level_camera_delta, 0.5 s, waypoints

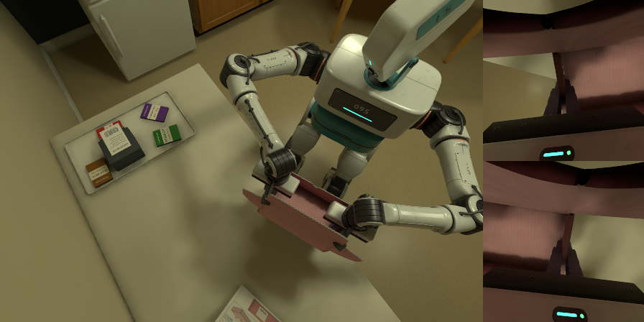R 107 909 264, 0 100 0, -85 0 53, 9. L 303 908 143, 0 100 1, -85 0 52, 9. Base. Camera 1808, 1 92 38, 100 -1 0

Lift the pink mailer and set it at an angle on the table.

R501500501501500500491 L500500500500501501491 B544507679
